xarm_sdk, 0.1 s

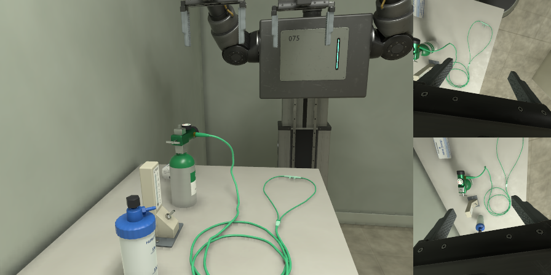R 554 -260 1250, 0 0 -100, 0 100 0, 110. L 452 -66 1239, 0 0 -100, 0 100 0, 110. Camera 1290 -132 1229, -94 -20 -26, -19 98 -4
right.set_servo_cartesian([553.6, -260.1, 1250.2, 180.0, 0.1, 180.0])
right.set_gripper_position(850)
left.set_servo_cartesian([452.4, -65.5, 1239.0, 180.0, 0.0, -180.0])
left.set_gripper_position(850)

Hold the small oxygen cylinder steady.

right.set_servo_cartesian([553.8, -260.3, 1226.0, 180.0, 0.0, 180.0])
left.set_servo_cartesian([452.6, -65.7, 1214.9, 180.0, 0.0, -180.0])
